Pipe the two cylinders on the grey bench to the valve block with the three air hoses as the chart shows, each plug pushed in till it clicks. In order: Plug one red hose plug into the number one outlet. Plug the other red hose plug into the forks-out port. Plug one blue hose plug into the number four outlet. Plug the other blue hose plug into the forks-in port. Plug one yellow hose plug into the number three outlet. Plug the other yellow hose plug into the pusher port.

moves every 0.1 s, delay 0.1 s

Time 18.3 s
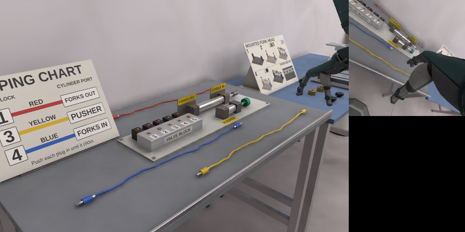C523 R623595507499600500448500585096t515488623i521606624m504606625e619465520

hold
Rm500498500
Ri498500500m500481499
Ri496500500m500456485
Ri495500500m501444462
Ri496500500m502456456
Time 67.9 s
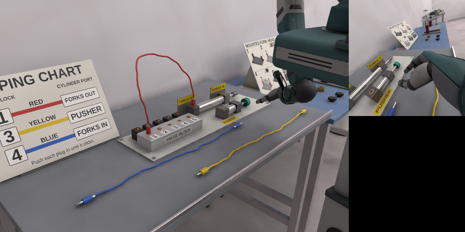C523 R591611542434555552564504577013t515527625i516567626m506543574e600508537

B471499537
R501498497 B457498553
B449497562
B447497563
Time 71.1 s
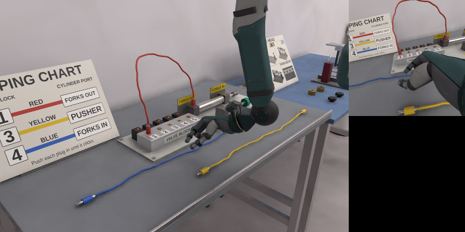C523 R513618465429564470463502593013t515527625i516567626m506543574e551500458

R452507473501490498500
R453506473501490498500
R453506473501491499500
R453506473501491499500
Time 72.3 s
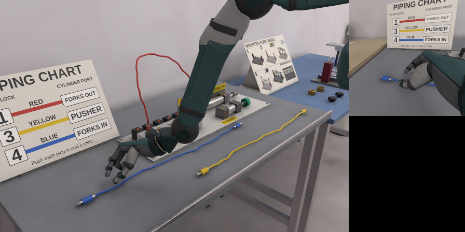C523 R459626434446569453435501576013t515527625i516567626m506543574e546513434

R491501495500499500500
hold
R500500501
hold
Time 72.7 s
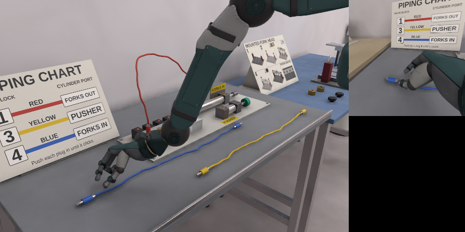C523 R456626432446569452434501575013t515527625i516567626m506543574e546514434

hold
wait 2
R495501495500499500500
R489504489500498500500
R485507485500497500500
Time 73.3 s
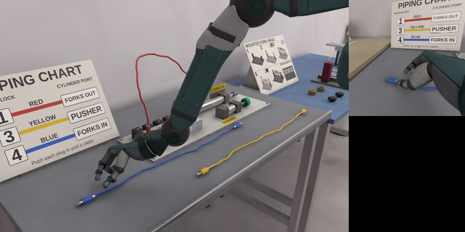C523 R454627430447569451433501574013t515527625i516567626m506543574e546516433

R485509485501497500500
R487512487
R491515491500498500500
R496515496
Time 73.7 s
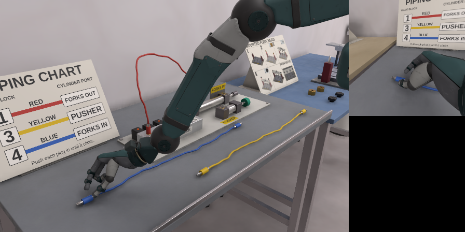C523 R449631424449570450430501572013t515527625i516567626m506543574e547525430

R499511499
R500507501
Ri499499500
hold
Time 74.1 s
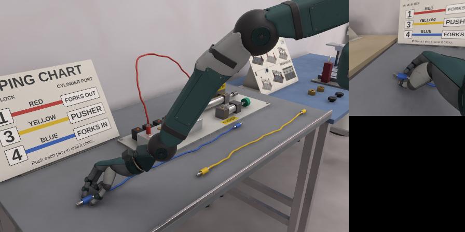C523 R448635424449570450430500572013t516527625i516567626m506543574e549529430

Rt498500500
Rt499505500i500495500
Ri500495500
Rt499506500i500494500
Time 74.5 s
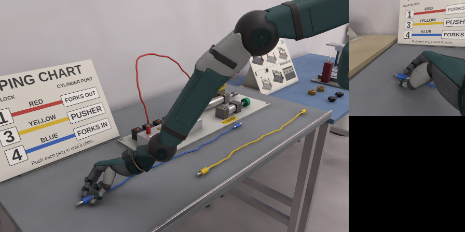C523 R448635424448569450430500572009t516530625i516564626m506543574e549529430

Rt499506500i500493500
Ri500493500
Ri501492499
Rt499506498i501492497
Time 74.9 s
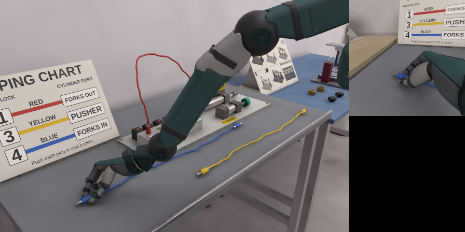C523 R448635424448569450430500572004t516533625i516561627m506543574e549529430

Rt500512496i502487495m500500497
Rt500517494i502483493
Ri502484494m500500497
Ri502483494m500500497
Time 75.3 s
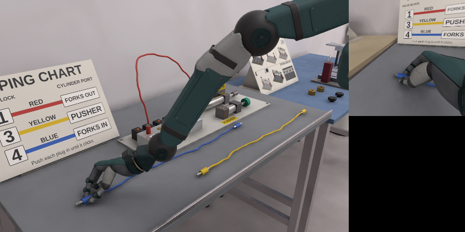C523 R448635424448569450430500572002t516534625i516559626m506543571e549529430

Rm500500497
hold
R502503501t501520493i504480493m500500497
R507499504501500499500t502529487i505472486m500500497
R513493509503499499500t503531486i506469485m500500497
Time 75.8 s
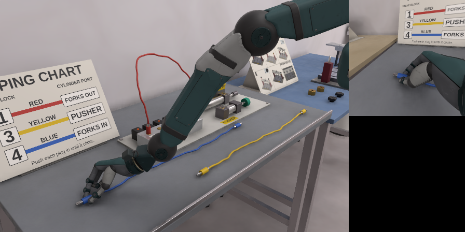C523 R450634425449570450430500571001t515535624i518558626m506543567e548528430

R518488515508497499500t503532486i504468484m500500497
R521485519512495499500t505529488i504471486
R523484522515493499500t506532485i506469484m500501498
R524484524517493499500
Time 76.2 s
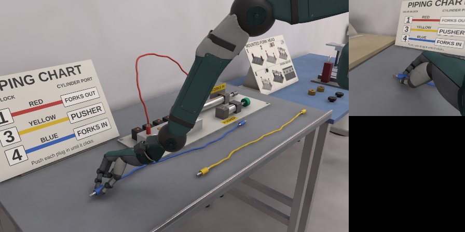C523 R457629432452577459426490566002t515534625i516558626m506544564e546516434

R525485526518493498500
R526486527518493497500
R525486528518493497500
R524487528518493496500
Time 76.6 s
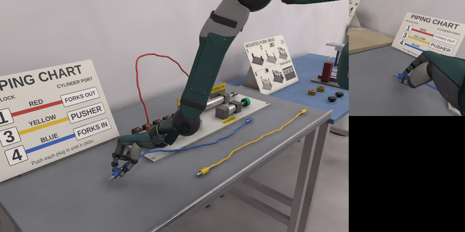C523 R468624444458587475419476554002t515535624i516558626m506544564e546504440

R524488528518493496500
R525489529518493496500
R525489529517494496500t505529487i505472486m500501499
R524489531517494495500t505527488i505473487
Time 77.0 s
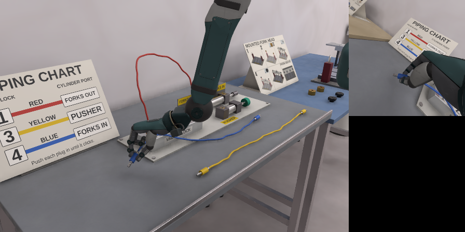C523 R479619458465594497413469537002t515535624i517558626m506545563e548495446

R523490531517494495500t505529487i505472486
R524490531518494495500t504523491i503478490m500500499
R524491532518494494500t504516495i502485494
R523491533517494493500
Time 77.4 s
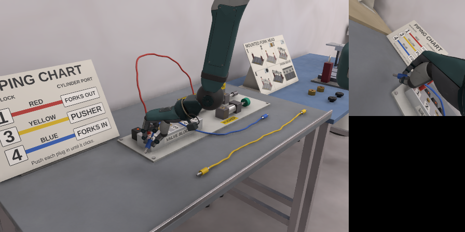C523 R489615472471594518408468521003t516534625i517559626m506545562e551489453

R523492533517494493500
R523492534517494493500
R523493535517494493500
R522493536517495492500
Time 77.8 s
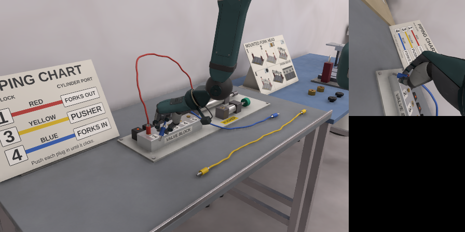C523 R498611486478590538404474506003t517534625i517558626m506545562e554484460

R521494537516495492500
R521496537516495491500
R519497538516495491500
R518498539516495491500
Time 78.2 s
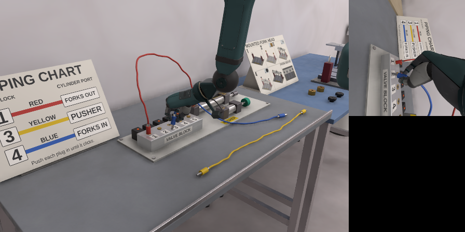C523 R507609502485581556401486494003t517534625i517558626m506545562e559482467

R515499538515495491500
R511501535513495491500
R507503531511496492500
R503504528508497494500
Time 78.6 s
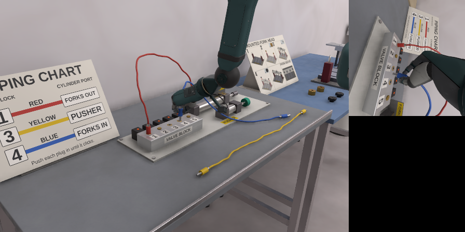C523 R510610516490571569401500486003t517534625i517558626m506545562e562484473

R500506522505499497500
R498505517502501499500
R498503509
R499501503
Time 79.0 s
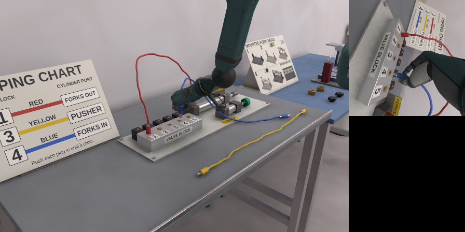C523 R510611522491570571401502486003t517534625i517558626m506545562e563487476

hold
hold
hold
hold
hold
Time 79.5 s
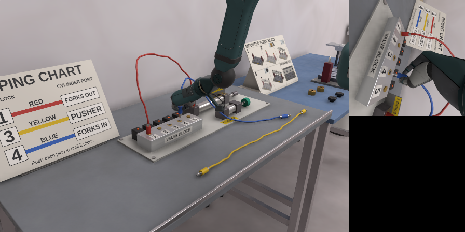C523 R510611522491570571401502486003t517534625i517558626m506545562e563487476

hold
R500502500501500501500
R499505500502499501500
R499507500502499501500
R499508500502499501500
R499508500
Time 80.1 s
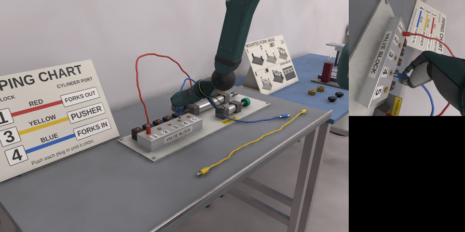C523 R509613522490568573401501486003t517534625i517558626m506545562e562490476

R499507500
hold
hold
hold
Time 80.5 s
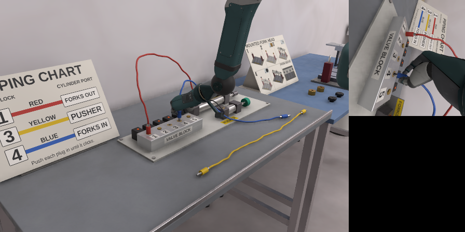C523 R509616522489567573401500485003t517534625i517558626m506545562e562492476

Rt503517494i501485495
hold
hold
hold
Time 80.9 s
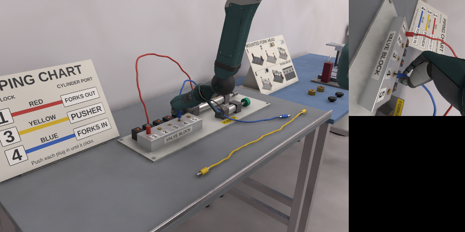C523 R509616522489567573401501485003t517534625i516559626m506545562e562492476

hold
R500500500
Rt503519493i503481493m500500501
R500502500t503520493
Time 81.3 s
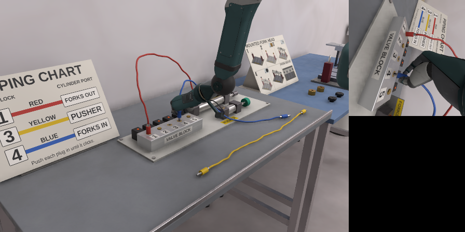C523 R509616522489567573401501485003t517534624i516559626m506545562e562492476

R500503500i504480492
R500504500
R500505500t503524491i504476490
R501506499t503527488i503472487
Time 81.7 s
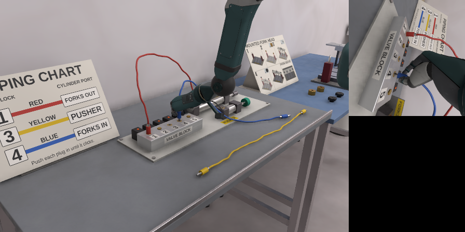C523 R509617522489567573401500485002t517535624i519559626m506545563e562493476

R502507499t504531486i503469484
R503508500t506534483i505465481
R502508501t507537481i507463479
R503508500t507538479i508462477
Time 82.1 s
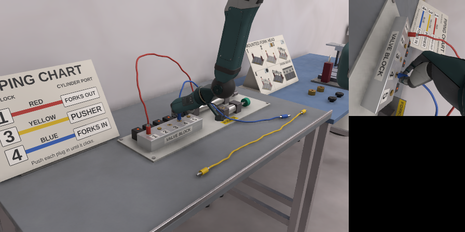C523 R509618522489567573401500485002t516535624i516559626m506545563e562495477

R503509500i509462478
R503510500
R503512500
R504513500499501499500
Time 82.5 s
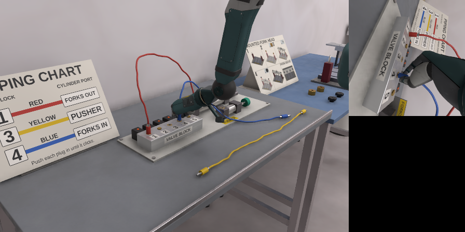C523 R510619522489567574401499485001t516536624i515559626m506545563e562496477

R504513500t504537481i508460477
hold
hold
hold
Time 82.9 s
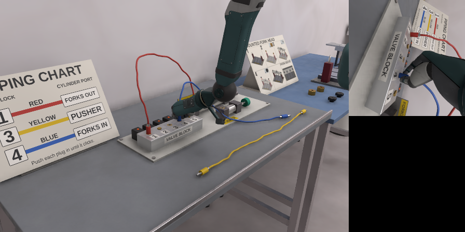C523 R510620521489567574401499486001t514537624i515560626m506545563e562497477

hold
R502507501
R501504501
R500502502
R500500502
R499498502500500499500
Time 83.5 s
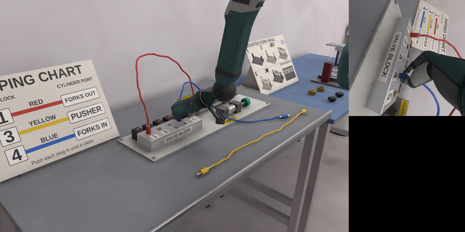C523 R510620521489567573401500486001t514537624i516559626m506545563e562497477

R499497502
hold
hold
R500500500500500500500
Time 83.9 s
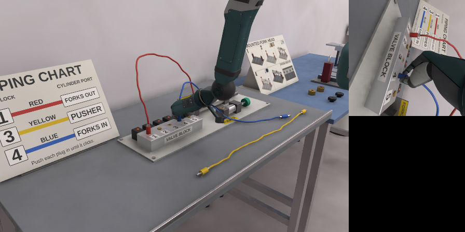C523 R509620521489568573401500485001t515536624i517559626m506545563e562496477

hold
Rt505538479i507462477
hold
Rt504533484i506466482
Rt501515495i502485495
Rt500499500i500501500
Rt500497500i500503500
Rt500496500i500504500
Rt500492500i499508499m500498503
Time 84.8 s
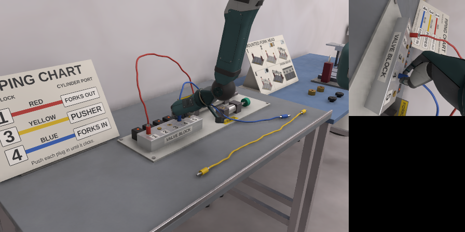C523 R509620521489568573401500485006t515533624i516562626m506545563e562496477

Rt500492500m500499503
Rt500495500i499504499m500499507
Rt500499500i499500500
hold
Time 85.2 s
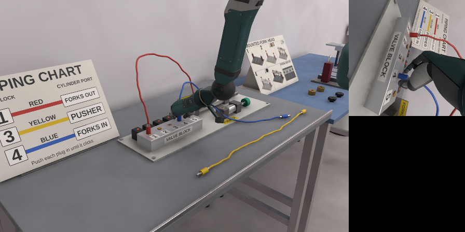C523 R509620521489568573401500485015t515526624i515568626m507544569e562496477

Rm500500502
Rm500500502
Rm500500502
Rm500500502
Rm500500502
R501499499m500500502
R501495494500499500500
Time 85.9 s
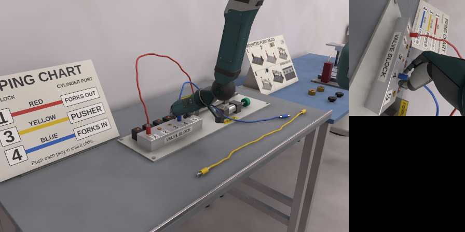C523 R509620521489568573401500485014t515527624i515567626m507543573e562496477

R502490487500498500500
R508482480500498500500
R516476476500498500500
R531480483500501500500
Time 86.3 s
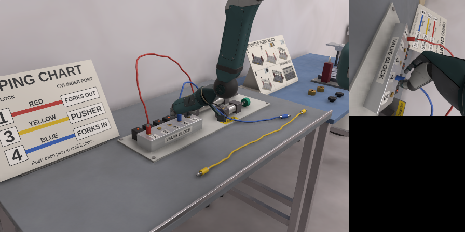C523 R512614515487568573401500483014t515527624i515567626m507543574e561488474

R545491494499505500500
R554499501498507500500
R556501503499508499500
R556502503499509499500
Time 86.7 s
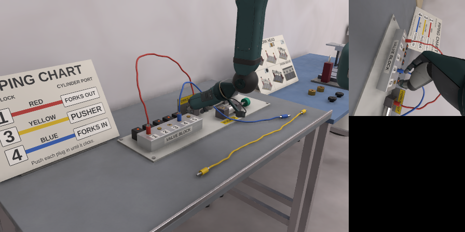C523 R530611512492569572401500489014t515527624i515567626m507543574e566483478

R556502503499510500500
R557502504499511500500
R557502504499511500500
R556502504499512500500
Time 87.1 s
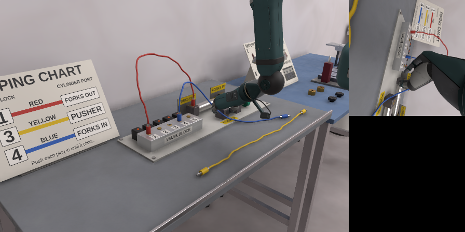C523 R553611513502570571400500503014t515527624i515567626m507543574e573484487

R556502503499512500500
R556502503499513499500
R556502504499514499500
R556502504499515500500
